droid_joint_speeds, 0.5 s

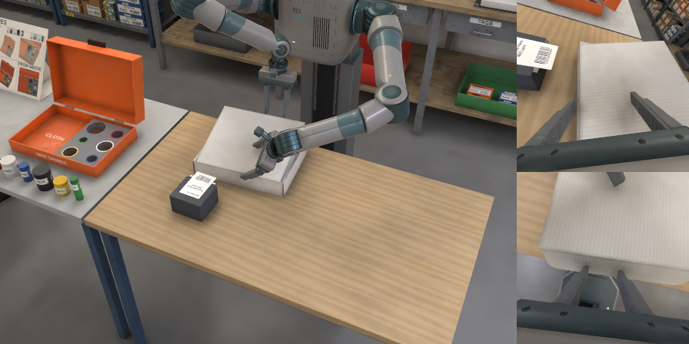R joints 113 10 -117 139 -100 63 123, 376 -28 924, 14 1 -99, 9 -100 0, 60. L joints 82 28 -96 80 -52 58 -41, 626 -6 890, -24 -67 -71, -92 -8 38, 115. Torso joints 693. Base. Camera 1958 737 2183, -66 -35 -66, -45 89 -3

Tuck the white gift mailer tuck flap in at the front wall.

[0.02, -0.03, 0.00, 0.07, -0.02, -0.01, 0.09, 0.53, 0.02, 0.00, -0.02, 0.01, 0.01, -0.01, 0.00, 0.10, -0.004, 0.000, 0.000, 0.000]
